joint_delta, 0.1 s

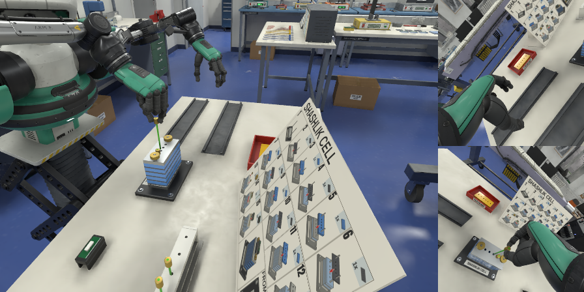R joints 136 39 -104 127 82 -74 83, 423 -30 203, 1 1 -100, 99 14 1, 1, tips 16 35 125, 16 58 126, 7 44 67, -10 41 60, -20 39 54. L joints 107 98 -80 131 87 -70 23, 415 321 182, 0 0 -100, -98 21 0, 77, tips 15 -1 124, 24 -93 125, 7 -93 126, -10 -40 66, -22 -39 59. Torso joints 230. Base. Camera 777 -516 496, -30 78 -54, 93 36 0

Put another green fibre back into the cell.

R493500494505487504507499t501505499i501494498m500500500r500500500l500501499 L500500500500500500500501t500501500i500500500m500500500r500500499l500500500 B500500500
